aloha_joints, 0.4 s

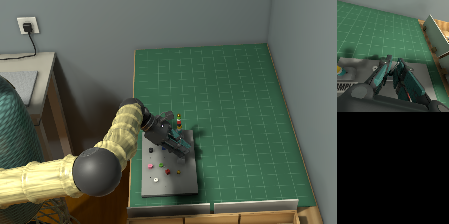R joints 114 -3 72 113 60 79 116, 605 293 72, 71 12 -69, 15 -99 -1, 15. Torso joints 493. Camera 993 -807 1315, -27 69 -67, 94 33 -4
[1.985, -0.056, 1.254, 1.975, 1.041, 1.371, 2.025, 0.13, 0.493]

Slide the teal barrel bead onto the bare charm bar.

[1.984, -0.057, 1.253, 1.975, 1.039, 1.370, 2.026, 0.27, 0.493]
